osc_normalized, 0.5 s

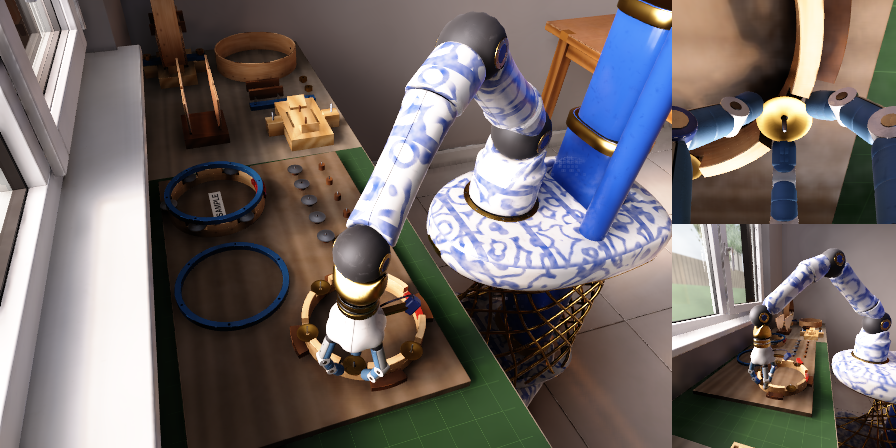R 496 281 56, 0 0 -100, 48 88 0, 33, tips 0 -24 147, 22 12 146, -21 12 147. Base. Camera 667 697 758, -23 -71 -67, -95 30 1

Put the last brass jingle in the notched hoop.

[0.002, 0.001, -0.016, 0.000, 0.000, 0.000, 0.58, 0.000, -0.014, 0.010, 0.017, 0.019, 0.012, -0.026, 0.016, 0.013, 0.000, 0.000, 0.000]
